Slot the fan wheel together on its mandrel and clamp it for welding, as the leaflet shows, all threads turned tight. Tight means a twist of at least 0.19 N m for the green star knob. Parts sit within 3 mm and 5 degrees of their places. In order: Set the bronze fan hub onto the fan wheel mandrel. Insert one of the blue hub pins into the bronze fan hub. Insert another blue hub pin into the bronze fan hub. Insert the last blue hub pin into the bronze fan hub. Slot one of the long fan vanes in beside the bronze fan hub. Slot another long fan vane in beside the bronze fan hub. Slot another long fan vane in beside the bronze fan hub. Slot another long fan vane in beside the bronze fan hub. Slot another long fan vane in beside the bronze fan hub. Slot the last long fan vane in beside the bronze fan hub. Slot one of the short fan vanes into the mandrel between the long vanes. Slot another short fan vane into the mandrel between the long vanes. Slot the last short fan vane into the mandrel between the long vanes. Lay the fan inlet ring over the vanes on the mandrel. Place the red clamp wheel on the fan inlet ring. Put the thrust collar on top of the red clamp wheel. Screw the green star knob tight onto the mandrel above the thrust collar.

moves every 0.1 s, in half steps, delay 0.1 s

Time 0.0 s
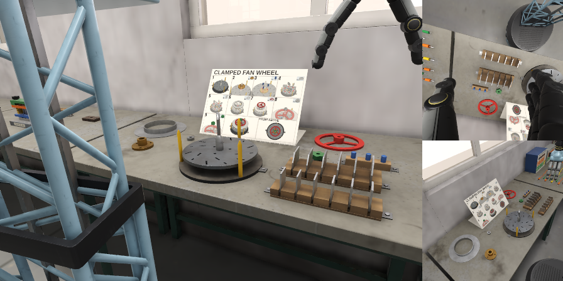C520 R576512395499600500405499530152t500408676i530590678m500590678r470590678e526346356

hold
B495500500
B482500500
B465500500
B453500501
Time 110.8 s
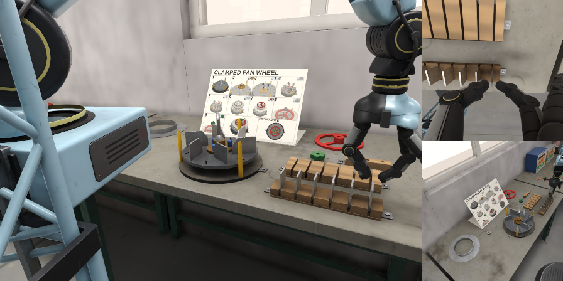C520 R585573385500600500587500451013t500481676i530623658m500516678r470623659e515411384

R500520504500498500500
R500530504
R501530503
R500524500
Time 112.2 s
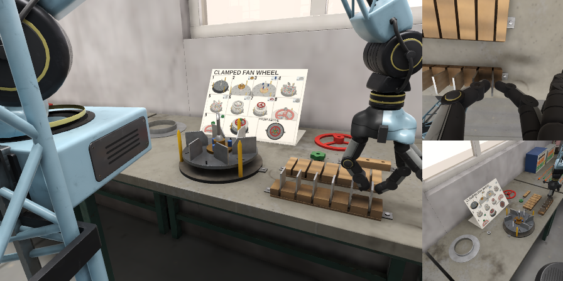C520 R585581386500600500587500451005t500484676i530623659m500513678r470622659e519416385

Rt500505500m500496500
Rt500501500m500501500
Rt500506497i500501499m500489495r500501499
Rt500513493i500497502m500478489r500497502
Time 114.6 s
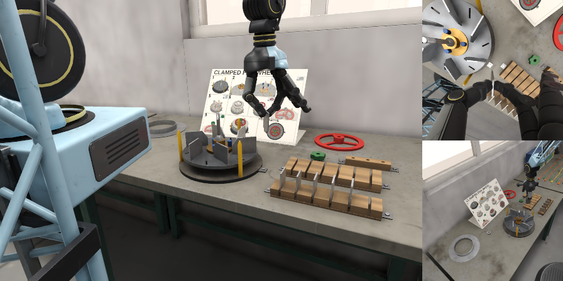C520 R531550448502600500598498518000t500489675i530607671m500510677r470608670e472392400

R405488593500458500500
R398500586500454500500
R396510578502448501500
R392528571502442501500
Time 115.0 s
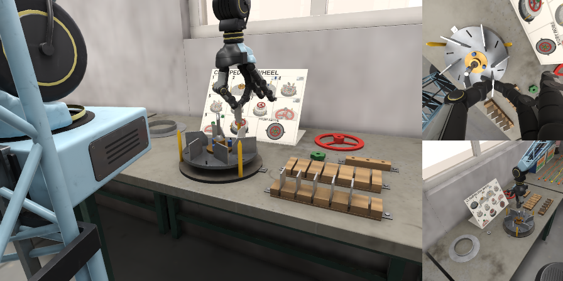C520 R511548467502600500588498547000t500489675i530607671m500510677r470608670e464392406

R392544564503434499500
R403562554503434499500
R419572542502440501500
R443570529502456501500
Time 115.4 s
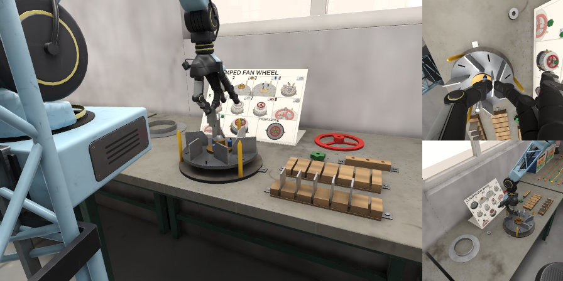C520 R490558479502600502559497581000t500489675i530607671m500510677r470608670e463397415

R470554515502476501500
R491532504
R500512500502498501500
R501504498500500500500
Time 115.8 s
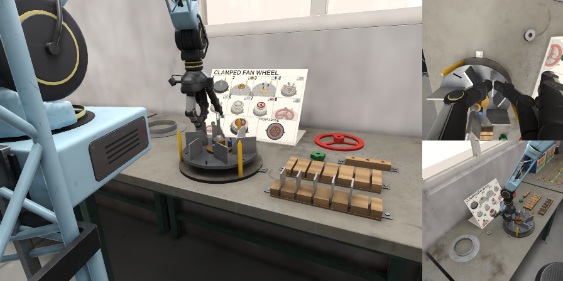C520 R484568482501600503545497589000t500489675i530607671m500510677r470608670e465401421

hold
hold
R502502497
R503504495500502500500
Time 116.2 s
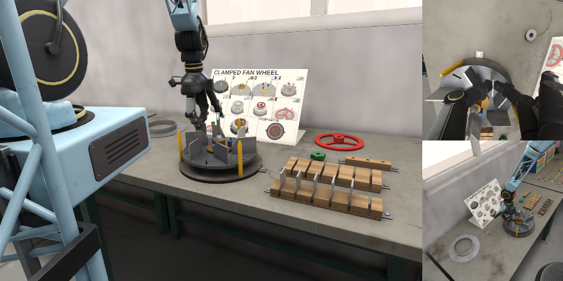C520 R484568482501600503545497589000t500489675i530607671m500510677r470608670e465401421

R502506497
R500506500
R502506501
R500504500
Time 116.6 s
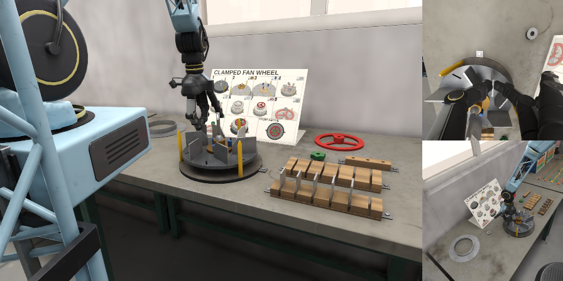C520 R485570482501600503546497589000t500489675i530607671m500510677r470608670e465402421

R500506500
R500508500
R500508500
R500508500
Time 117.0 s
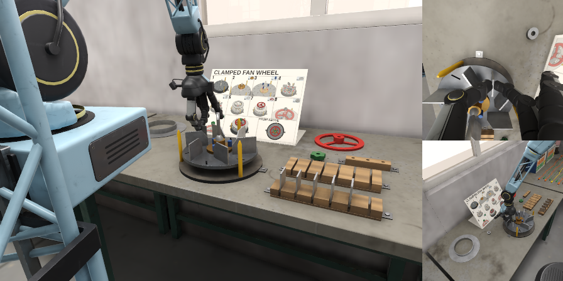C520 R485571482501600503546497589000t500489675i530607671m500510677r470608670e465403422

R501506498
R501506498
hold
hold
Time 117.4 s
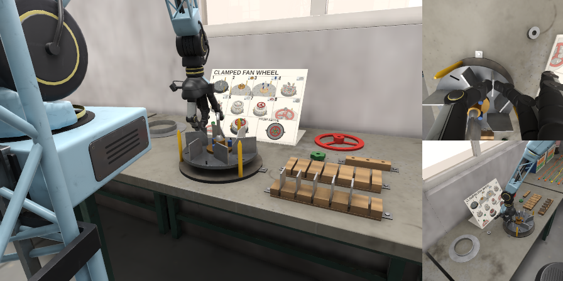C520 R485572482501600503546497589000t500489675i530607671m500510677r470608670e466403423

hold
Rt500514494i500501500m500478489
Rt500505498m500492497
Rt500499500m500500501
Ri500501500m500501500
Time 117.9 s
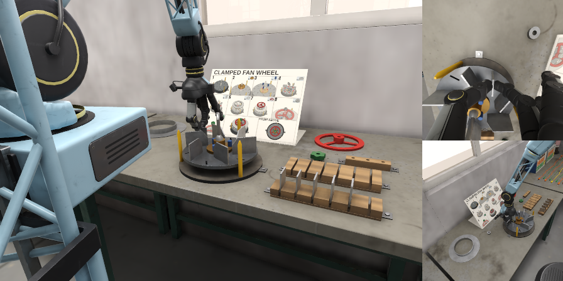C520 R485572482502600503546497589000t500488675i530607670m500511678r470608670e465403423

R500502500t500499500i500498502
Rt500499500m500500499
Rt500497499i500499501m500502499
Rt500496499m500504499
hold
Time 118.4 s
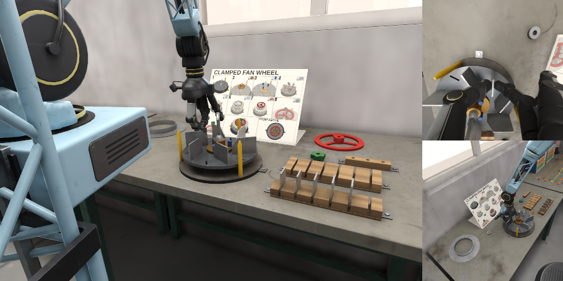C520 R485572482502600503546497589004t500486675i530605672m500513677r470608670e466404423

Rt500497500i500507495m500502500r500505496
R500496500t500498501i500509494m500501501r500508494
R500484500t500498501i500509494m500501501r500508494
R503472499500502500500i500509493m500501501r500511491
